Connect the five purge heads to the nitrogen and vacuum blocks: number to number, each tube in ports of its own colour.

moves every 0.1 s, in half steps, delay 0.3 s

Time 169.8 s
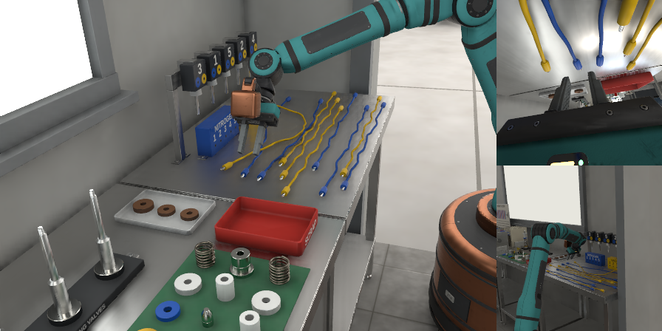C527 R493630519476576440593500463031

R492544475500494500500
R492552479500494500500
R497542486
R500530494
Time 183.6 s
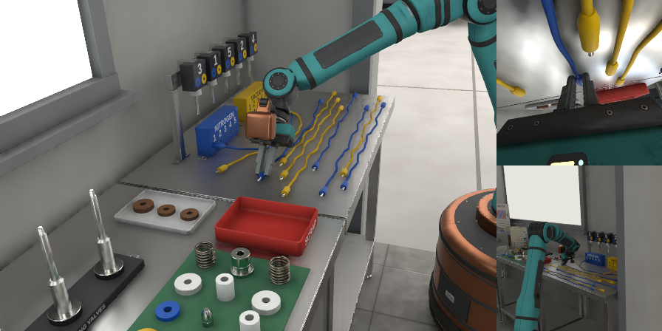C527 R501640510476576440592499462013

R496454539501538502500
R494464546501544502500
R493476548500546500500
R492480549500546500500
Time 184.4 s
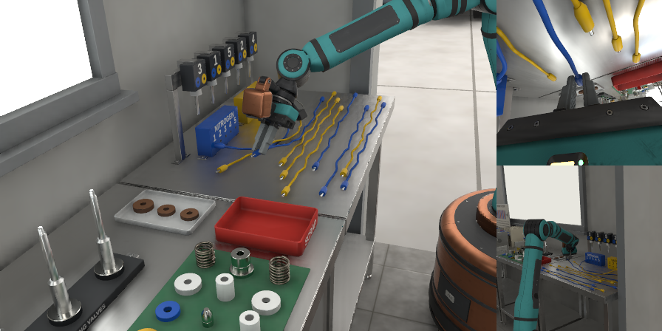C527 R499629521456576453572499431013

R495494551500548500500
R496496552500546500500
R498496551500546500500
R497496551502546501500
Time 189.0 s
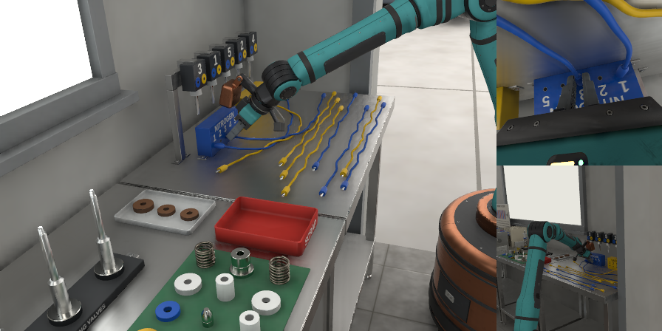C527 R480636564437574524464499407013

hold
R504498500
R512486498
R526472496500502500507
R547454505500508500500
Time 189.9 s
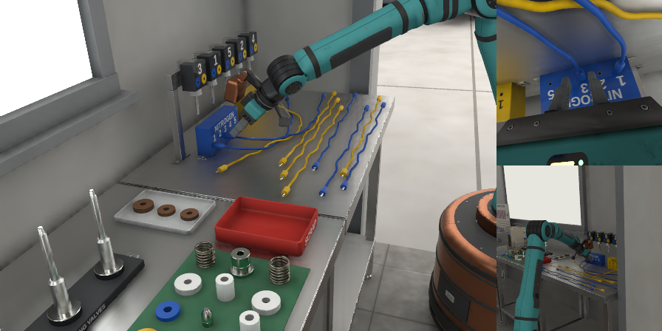C527 R483632564438574525462499407031

R580490602501548497500
R582492604502548499500
R584494604500548500500
R586494603499546498500
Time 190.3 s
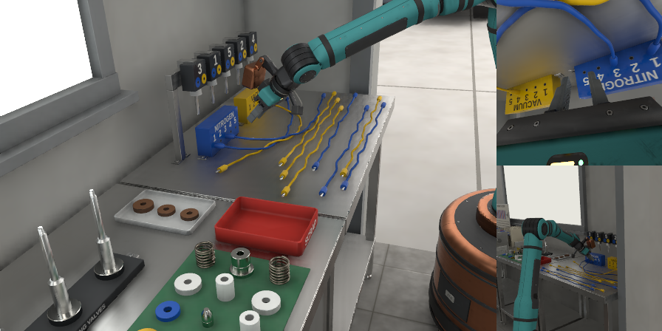C527 R498626577445575538442499418031

R583496601499546499500
R584498602500548497500
R584500601501548498500
R585500601501548498500
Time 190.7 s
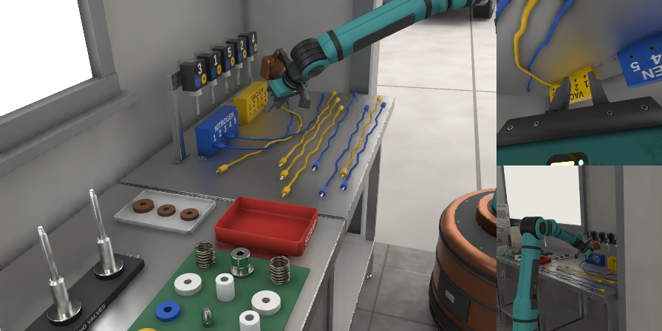C527 R512626595458575551422499437031

R586498600500548500500
R586500600498548499500
R586502599499548497500
R585502599499548498500
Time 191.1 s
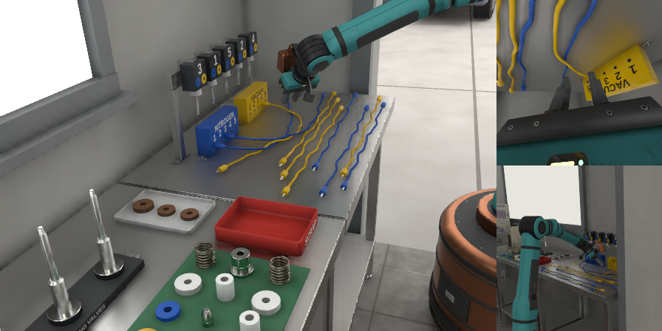C527 R526626612474575560408499461031

R584502599500548498500
R586504598500548500500
R586506598500546500500
R587508597500546500500
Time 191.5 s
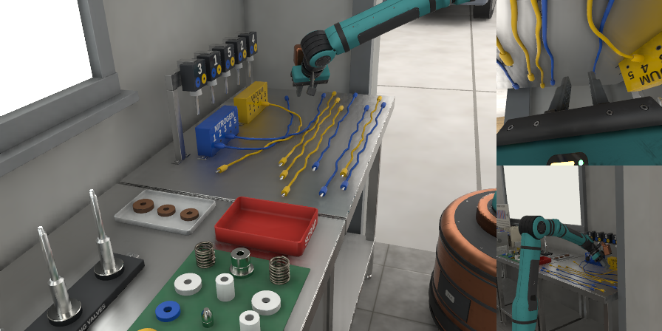C527 R539626627490576564401500484031

R583508594500546498500
R577508585500542498500
R567508575500538498500
R552504557500528500500
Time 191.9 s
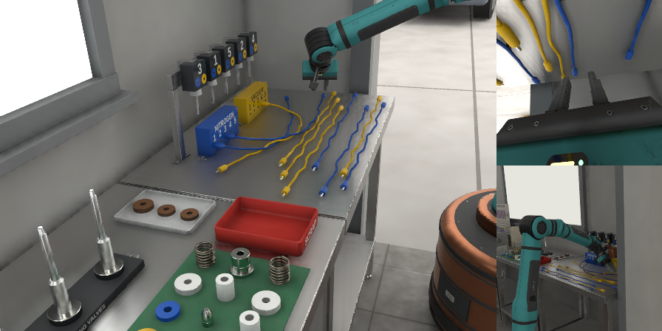C527 R553628643507576564401499512031

R535502539500520500500
R521500522500512500500
hold
hold
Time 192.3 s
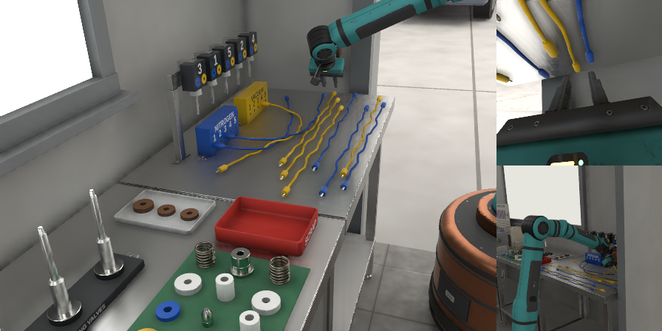C527 R565629656522576561406500534031

hold
R507510512500496500496
R511526521500494500500
R513544527500494500500
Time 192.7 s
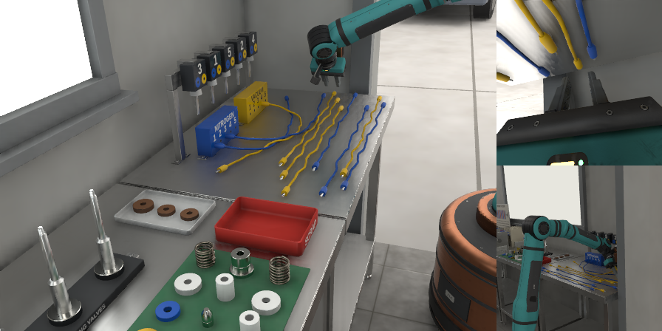C527 R567630659525576559408500539031

R512552523
R508546514
R505532507500498500500
hold
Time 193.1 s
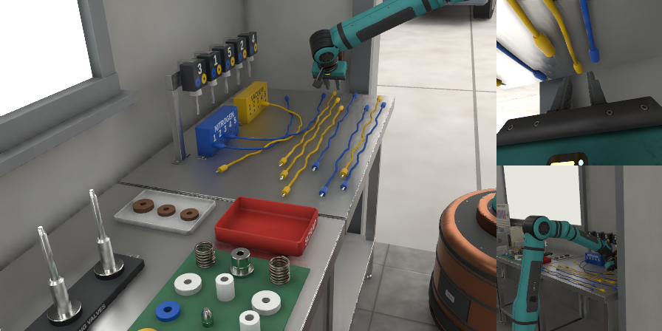C527 R569635663524576560407500537027

R503504501
hold
R503498501500500500473
hold
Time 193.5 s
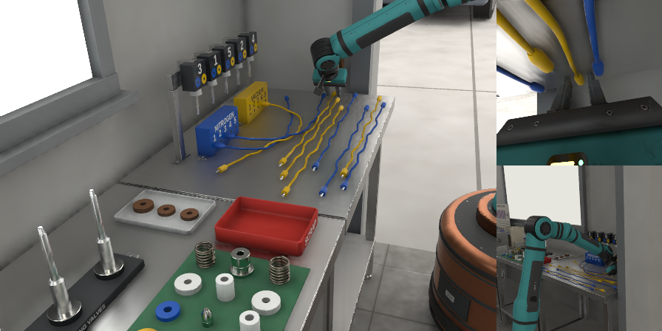C527 R569640664523576560407500536027

R502498499
hold
hold
hold
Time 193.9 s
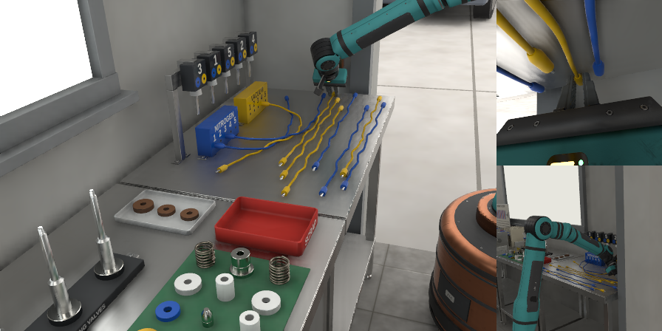C527 R569640664523576560407500536013

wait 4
R502482499
R499464496500496500500
R488448492501486502500
R475446484501472502500
R465456478501462502500
R459468475500456500500
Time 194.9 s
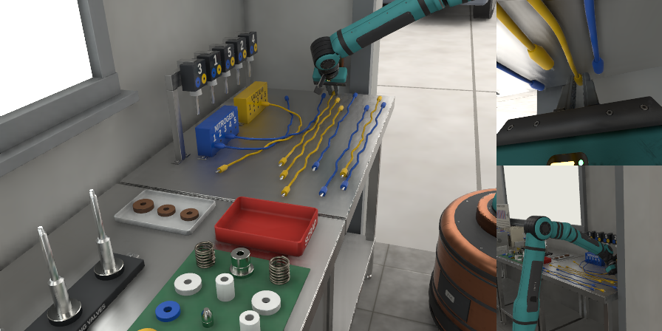C527 R569638664523576560406500535013

R457478473500454500500
R455480473500452500500
R455484472498452502500
R455488471498452502500
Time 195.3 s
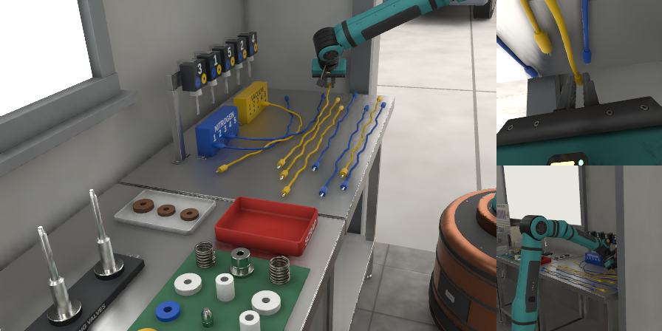C527 R564631661511576564401500517013

R455492470500454502500
R455492471500454502500
R457494470500454500500
R458496471500452500500
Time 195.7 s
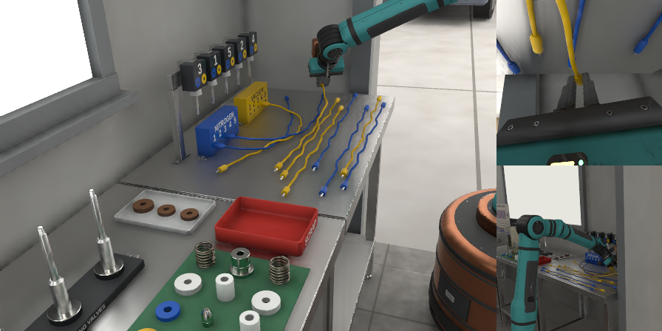C527 R556628656493577564401500489013

R458498469500452500500
R457498469499452502500
R456500467499454502500
R457502467499454502500
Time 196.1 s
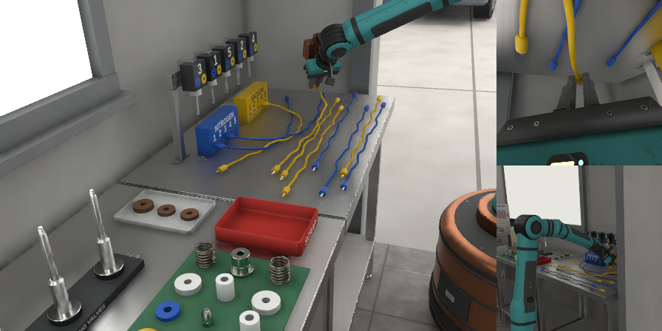C527 R548628651476577560408501462013

R458504466499454502500
R458506466499452502500
R459510468499452501500
R458512468500452500500
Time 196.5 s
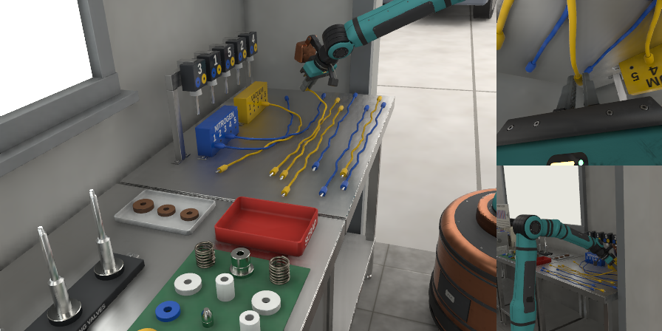C527 R540628645460577551422500438013

R458516467500454500500
R452516470498456501500
R442522486498466501500
R436522502499478503500
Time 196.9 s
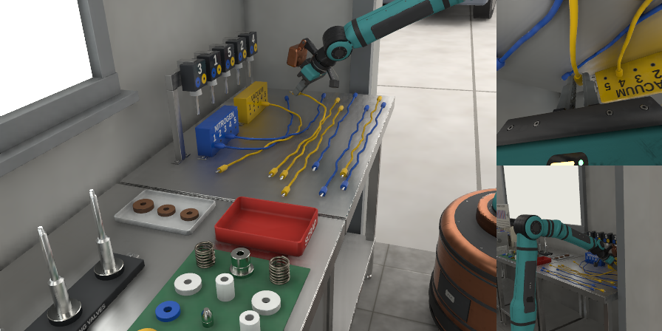C527 R533630640448577537442500418013

R441520511500488500500
R458510513
R478500509
R493496505
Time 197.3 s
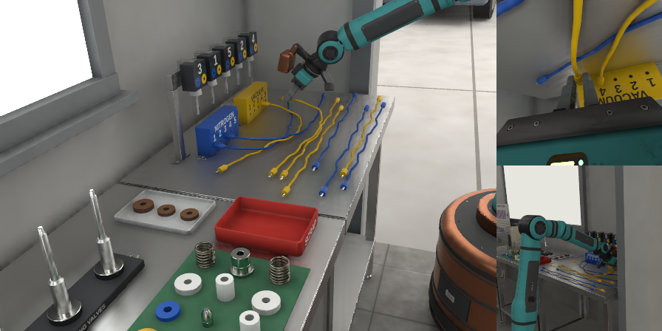C527 R523634636441577525461500408013

hold
hold
R494498502502500506500
R489500504503500507500
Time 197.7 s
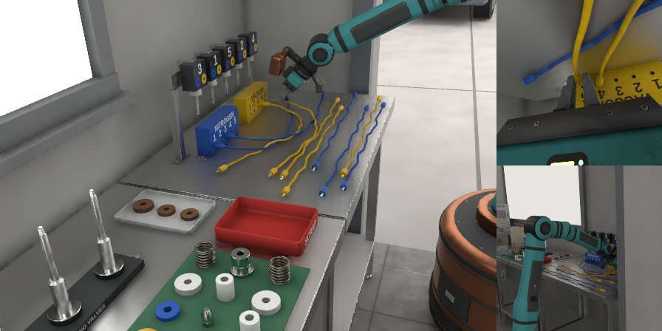C527 R517636638440577523463500407013

R483500507503500507500
R480498510
R480496510
R480496510501500502500
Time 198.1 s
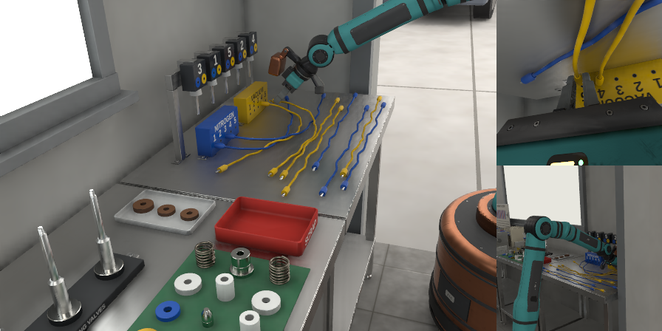C527 R516636639438575524463500407013

R478498509501500504500
R474498510503500507500
R471498514
R469498514503500507500
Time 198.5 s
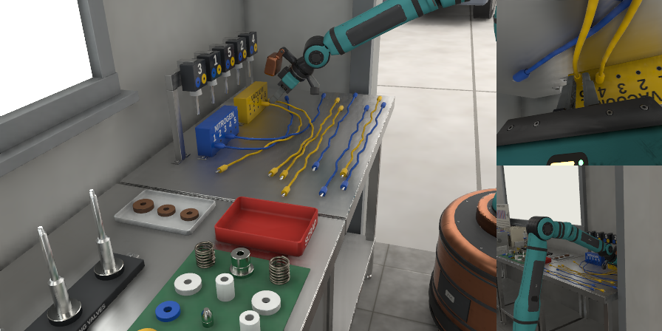C527 R512636640438574525463500407013

R469498514
hold
R490498506501500504500
R500498500500500500500
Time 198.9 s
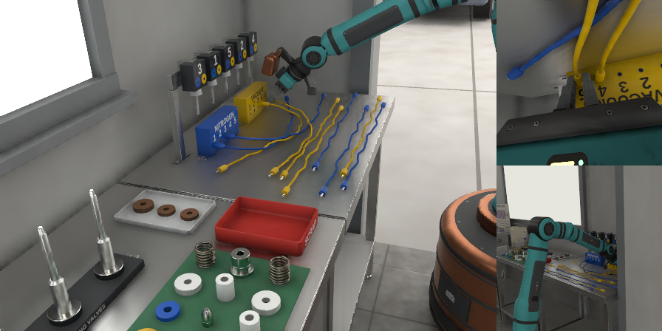C527 R510636641437573525463500407013

R506496498
R508498499
hold
hold
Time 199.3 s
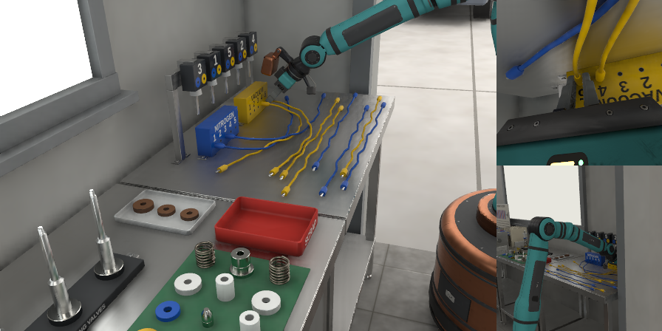C527 R510636641438574525463500407013

R504496499
hold
hold
hold
R504496500500500500511
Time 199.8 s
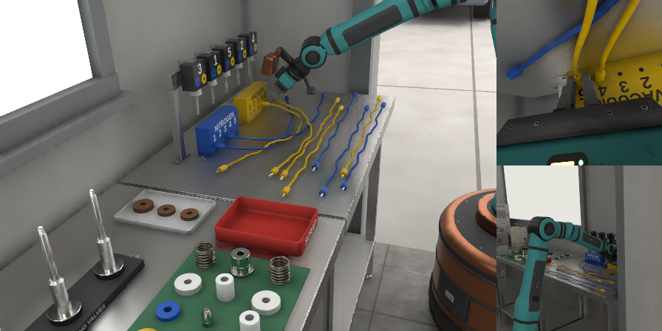C527 R510636641437574525463500407013

hold
hold
hold
R502496499
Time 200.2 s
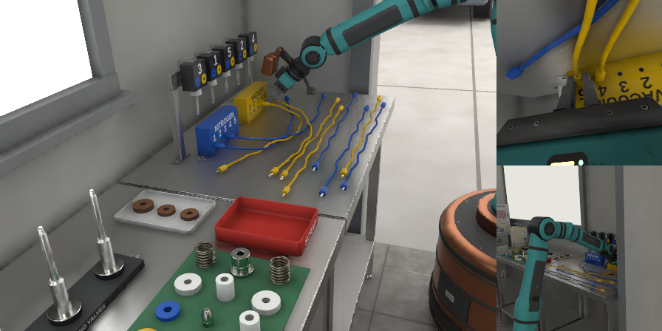C527 R510636641437574525463500407015

R511486496
R523472493500500500506
R544456491500508500500
R558446490497518499500
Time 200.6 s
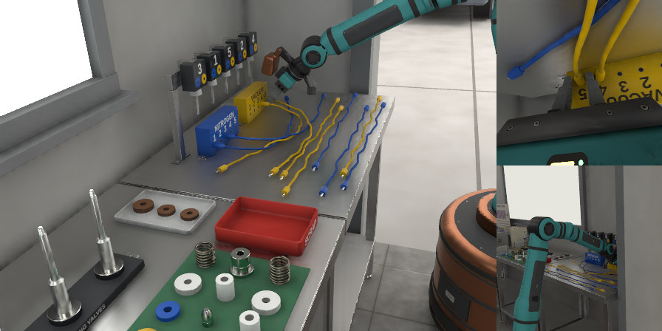C527 R510636641437574525463500407024

R564454493497530499500
R561470499499538498500
R554486504499544498500
R551490508500546500500
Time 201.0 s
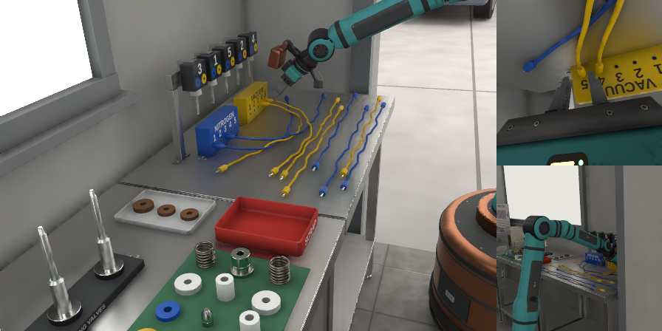C527 R517629639439574528458500409030

R552492509500546500500
R553492507502546499500
R553494506501546499500
R554496505500546500500
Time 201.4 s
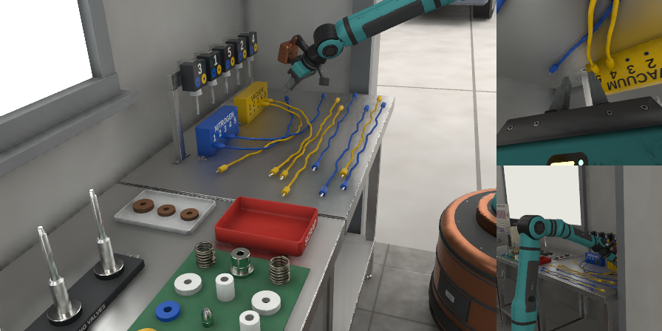C527 R526626640449575542436499423030

R556498506498546499500
R556498505498546499500
R556500505498546499500
R554500505500546500500
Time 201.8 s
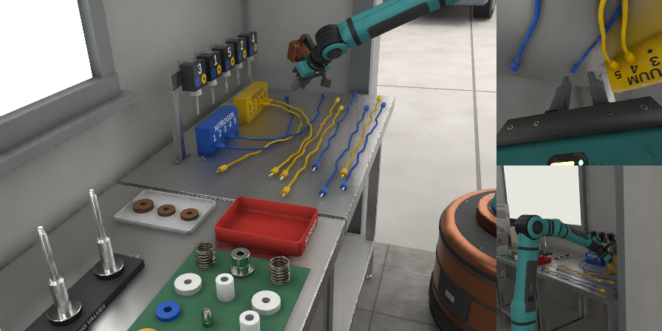C527 R535626641462575554418500443030

R554500503500546500500
R555500502499546497500
R556502502499546498500
R555502503499546498500
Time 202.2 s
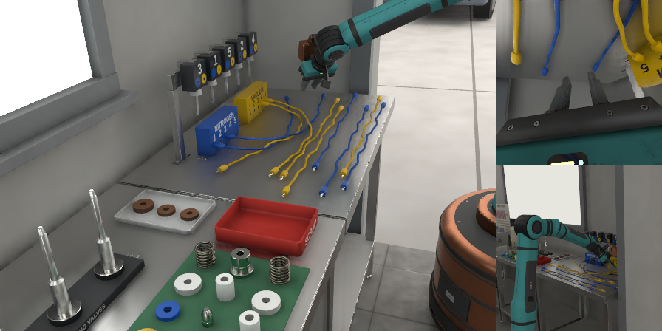C527 R545626642478575562405499467030

R555504501500546500500
R556506501498546500500
R556508499498546500500
R554508500498546498500
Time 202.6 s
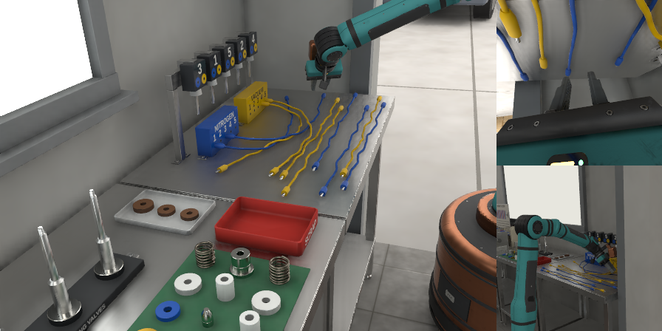C527 R554627642496576565400500494030

R548508501500542498500
R543508500500536498500
R533506500500526500500
R525502499498518501500
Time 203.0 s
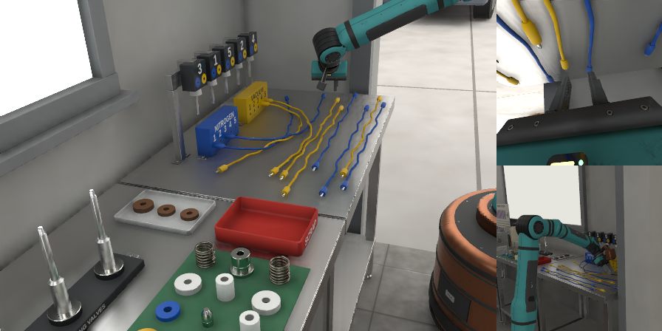C527 R563628642513576563402500521030

R515500499500510500500
hold
R504498500500502500500
hold
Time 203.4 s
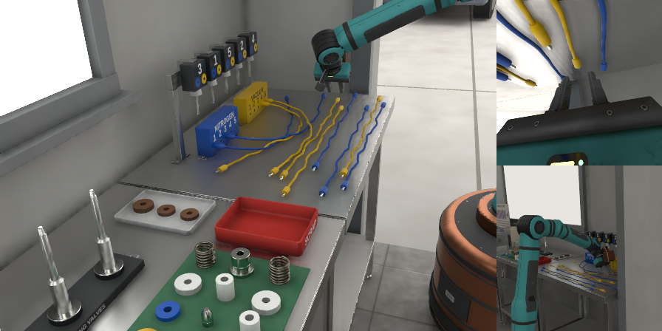C527 R568630642522576560406500535030

hold
R504512509500500500497
R507528517500498500500
R508546520
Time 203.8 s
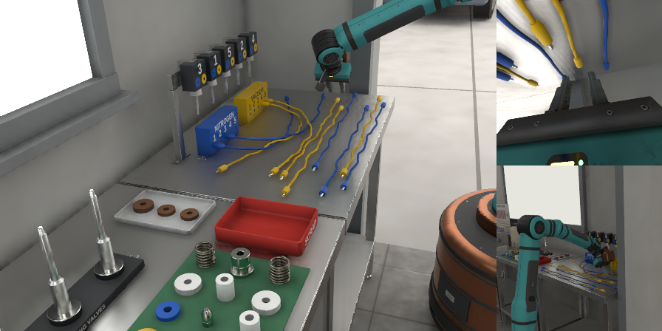C527 R568630642524576560407500538030

R509552518
R506544510
R504530505
hold
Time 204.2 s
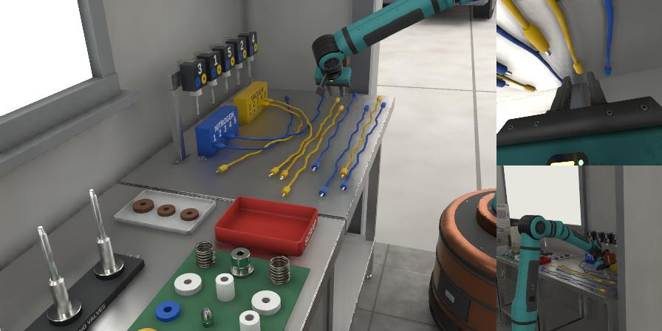C527 R569635644524576560407500537027

R502504499
hold
R502498499500500500473
hold
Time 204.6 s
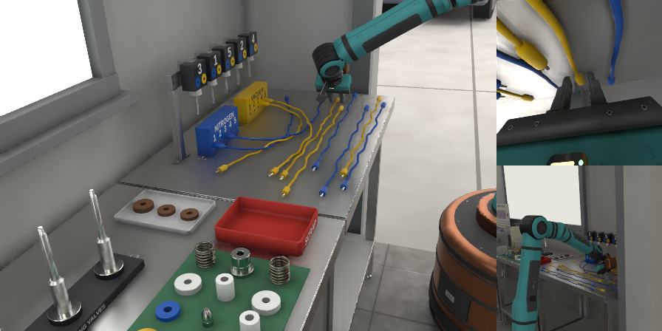C527 R570640645524576560407500537027

hold
hold
hold
hold
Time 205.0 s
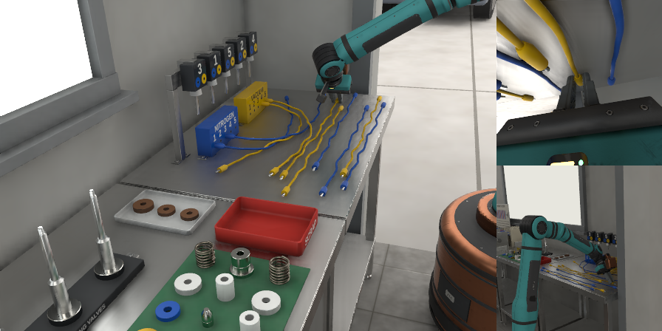C527 R570640645524576560407500537013

R502480499
R497462499500496500500
R486448493500484500500
R472448488500472500500
R459458481500462500500
R452468479500456500500
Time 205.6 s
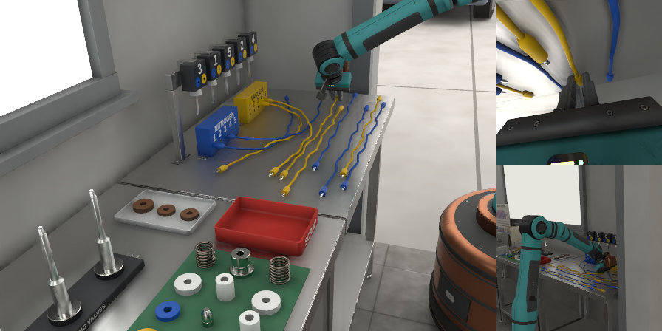C527 R569637645523576560407500536013

R449476478500454502500
R449480475500452502500
R449484475498452502500
R449488474498452502500
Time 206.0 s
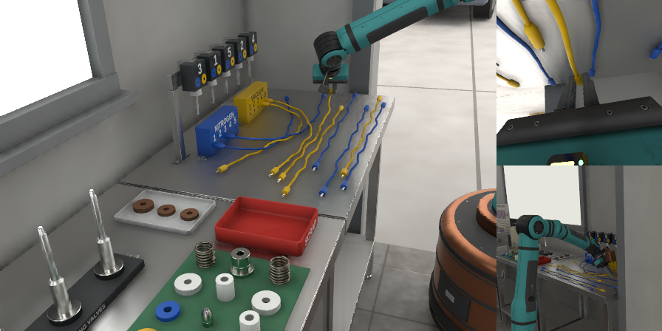C527 R562630642510576564401501514013

R449492474500454502500
R451494473500454502500
R450496473500452500500
R451496473500452500500
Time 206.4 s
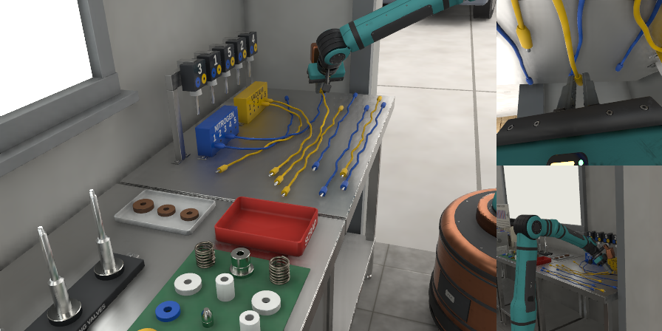C527 R553628638491577564401500486013

R450496473499452502500
R451498471499454502500
R450500471499452502500
R450502471499452502500
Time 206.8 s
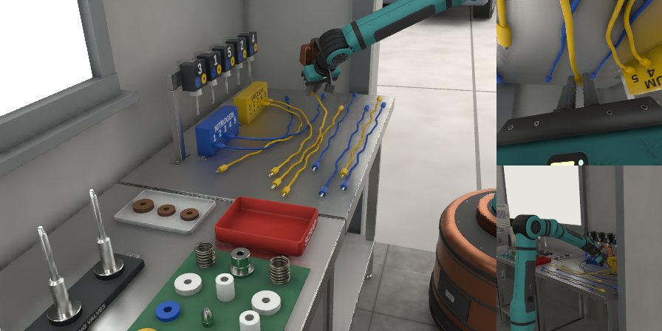C527 R544628633474576559409501459013

R450504471499452502500
R452506470499454502500
R452510470500454500500
R453512468500452500500
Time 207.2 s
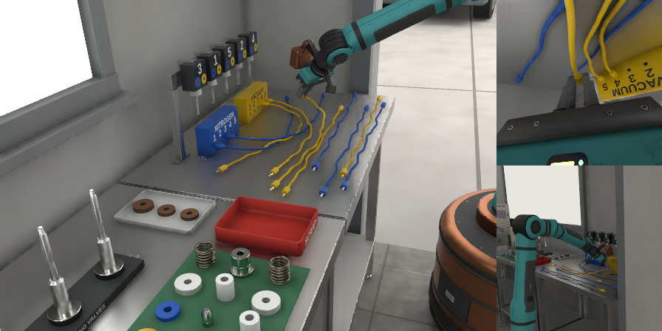C527 R536628628460576551422500438013

R452516470498452501500
R449516473498456501500
R439520488498466501500
R432524504500478500500
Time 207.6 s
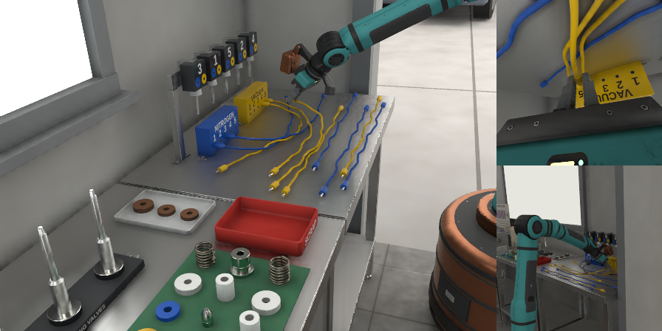C527 R527630623448577538442501419013

R440518514500488500500
R456510514
R478500509
hold
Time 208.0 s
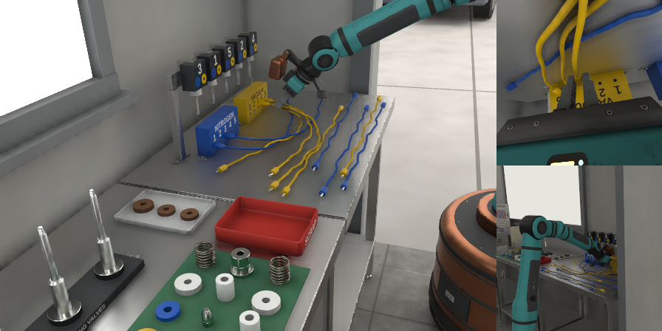C527 R515635621441577525462500408013

hold
hold
R494496502502500506500
R487498505503500507500
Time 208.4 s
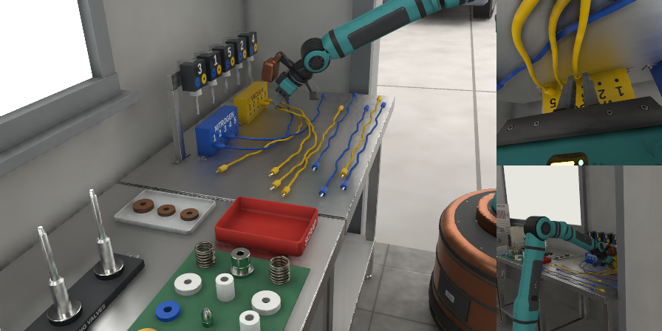C527 R511636622441577524463500407013

R481498507503500507500
R481498507
R482498509
R480498510499500503500
R477498512500500504500
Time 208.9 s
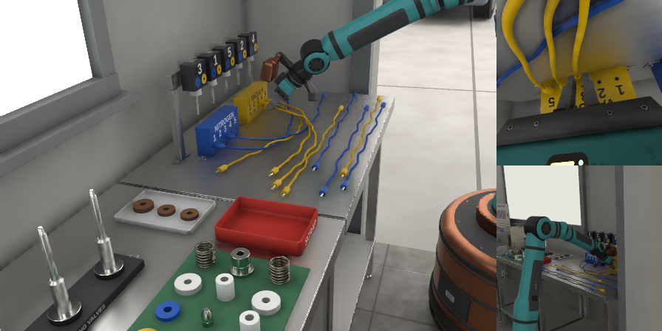C527 R509636622439575525463500407013

R475498512503500507500
R471498514503500507500
R469498514503500507500
R467498515
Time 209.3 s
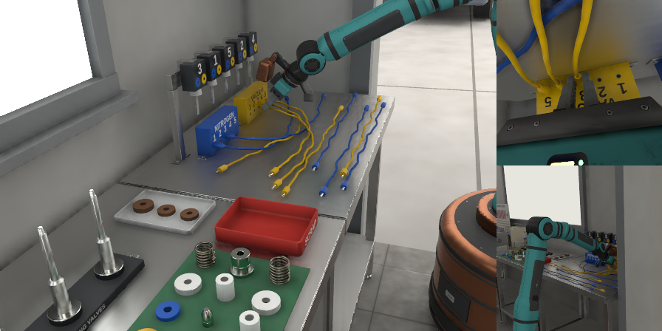C527 R505636624437574525463500407013

R473498513
R490498506501500504500
R501496502500500500500
R504496500
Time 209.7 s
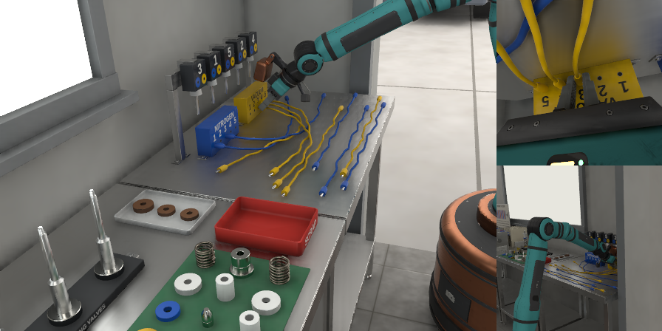C527 R503636625437573525463500407013

R506496500
R506496500
hold
hold
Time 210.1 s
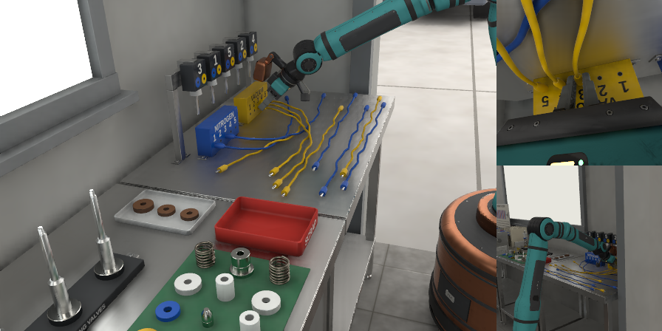C527 R503636625438574525463500407013

R506496500500500500511
hold
hold
hold
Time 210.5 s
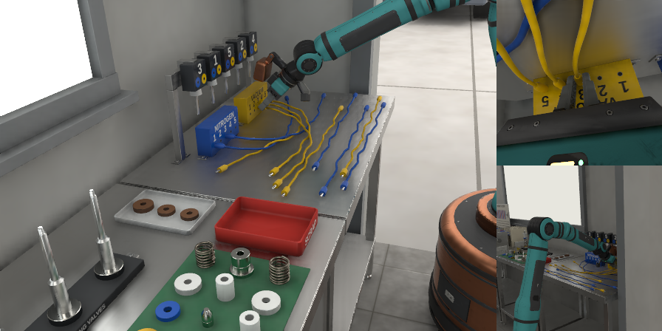C527 R503636625437574525463500407013

R506490500
R517478495
R535460490500506500506
R555446487500514500500
